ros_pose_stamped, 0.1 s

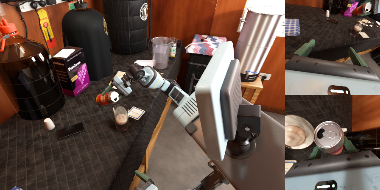R 439 -558 189, 81 1 -58, 57 -24 79, 63. L 510 -99 148, 28 -89 -37, -95 -30 0, 110. Camera 578 208 789, -32 -72 -61, -91 41 0
right_pose: {position: {x: 0.4388, y: -0.5576, z: 0.1889}, orientation: {x: 0.697, y: 0.551, z: 0.364, w: 0.278}}
right_gripper: {position: 0.0634}
left_pose: {position: {x: 0.5098, y: -0.0988, z: 0.1477}, orientation: {x: 0.666, y: -0.490, z: 0.454, w: 0.333}}
left_gripper: {position: 0.1095}

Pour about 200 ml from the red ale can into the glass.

right_pose: {position: {x: 0.4389, y: -0.5581, z: 0.1851}, orientation: {x: 0.666, y: 0.562, z: 0.356, w: 0.338}}
right_gripper: {position: 0.0576}
left_pose: {position: {x: 0.5098, y: -0.0985, z: 0.1478}, orientation: {x: 0.666, y: -0.490, z: 0.454, w: 0.333}}
